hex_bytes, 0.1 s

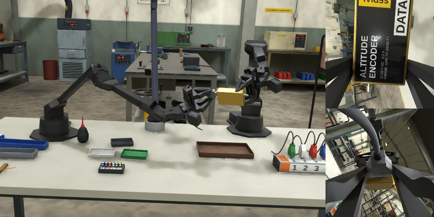R 198 261 1284, 88 -38 28, -26 -89 -38, 32. L 300 258 1243, -62 43 -66, 24 90 36, 59. Camera 508, 1 24 97, 100 -4 0

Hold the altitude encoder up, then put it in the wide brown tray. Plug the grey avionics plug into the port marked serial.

8027FD80680B8057FEAB780A8018007F98108092CB
